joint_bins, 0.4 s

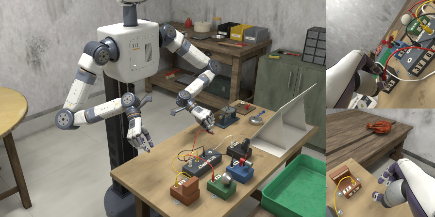R joints -4 36 -21 135 -11 -89 110, 457 -263 187, 53 25 -81, 43 -90 0, 11, tips 15 28 124, 15 66 125, 6 44 74, -10 40 66, -22 39 60. L joints 39 41 -89 118 -28 -79 76, 486 122 112, 51 20 -84, -85 26 -45, 1, tips 15 -35 124, 16 -57 126, 6 -45 64, -10 -42 57, -22 -41 52. Torso joints 832. Base. Camera 1298 -981 937, -64 62 -46, 70 72 -2

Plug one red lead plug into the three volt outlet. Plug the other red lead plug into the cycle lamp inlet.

128 128 128 128 128 128 128 30 128 128 128 128 128 128 128 128 128 128 128 128 128 128 128 113 110 160 127 138 103 176 0 128 128 128 128 128 128 128 128 128 128 128 128 128 128 128 128 128 128 128
